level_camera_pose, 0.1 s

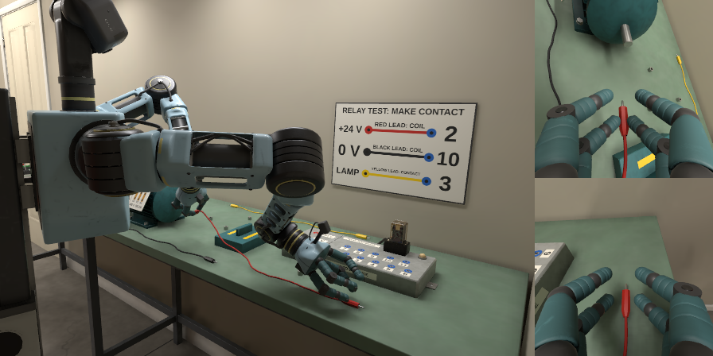R 185 366 704, 76 46 -46, -55 8 -83, 25, tips 19 -21 131, 19 20 131, -19 20 131, -19 -20 131. L -229 298 1070, -14 66 74, 68 -48 56, 24, tips 19 20 131, 19 -20 131, -19 -11 132, -19 12 132. Base. Camera 413, 0 19 98, 100 -2 0
R546591426576546454445508417025t500500500i500500500m500500500r500500500 L443574518486566574568452556024t500500500i500500500m500500500r500500500 B500500500

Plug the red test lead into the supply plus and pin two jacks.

R546594426575541448443501418024t500501500i500499500m500501500 L443574518486566574568452556023m500514495r500485494
